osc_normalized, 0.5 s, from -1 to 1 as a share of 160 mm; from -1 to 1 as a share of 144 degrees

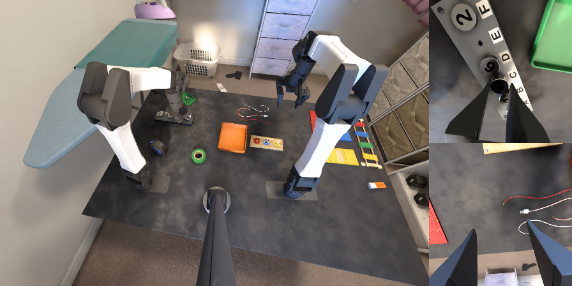R 399 -296 867, 1 1 -100, 3 100 1, 75. L 398 222 775, 1 -1 -100, 74 -68 1, 28. Camera -94 3 1368, 50 3 -87, 5 -100 0

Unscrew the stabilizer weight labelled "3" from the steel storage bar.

[0.000, 0.000, 0.000, 0.000, 0.000, 0.000, -1.00, -0.008, 0.007, -0.001, 0.000, 0.002, 0.014, 0.63]
